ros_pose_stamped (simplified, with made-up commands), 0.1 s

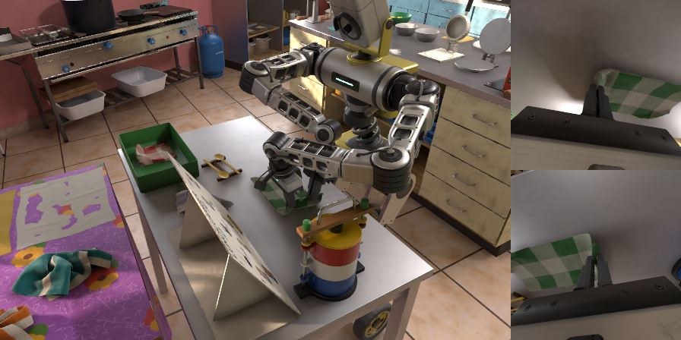R 310 109 52, 19 -3 -98, 10 100 -1, 7. L 385 102 53, -21 2 -98, -10 -100 0, 2. Base. Camera 920 800 757, -43 -71 -56, -84 53 -4
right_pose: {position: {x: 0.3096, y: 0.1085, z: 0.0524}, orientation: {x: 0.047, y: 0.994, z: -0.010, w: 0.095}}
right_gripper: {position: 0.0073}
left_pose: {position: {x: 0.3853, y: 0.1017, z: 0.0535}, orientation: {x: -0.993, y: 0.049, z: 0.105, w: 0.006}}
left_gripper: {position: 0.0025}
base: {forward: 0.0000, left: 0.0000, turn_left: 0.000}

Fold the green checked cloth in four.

right_pose: {position: {x: 0.3093, y: 0.1045, z: 0.0574}, orientation: {x: 0.047, y: 0.994, z: -0.010, w: 0.095}}
right_gripper: {position: 0.0051}
left_pose: {position: {x: 0.3845, y: 0.0975, z: 0.0580}, orientation: {x: -0.993, y: 0.049, z: 0.105, w: 0.007}}
left_gripper: {position: 0.0007}
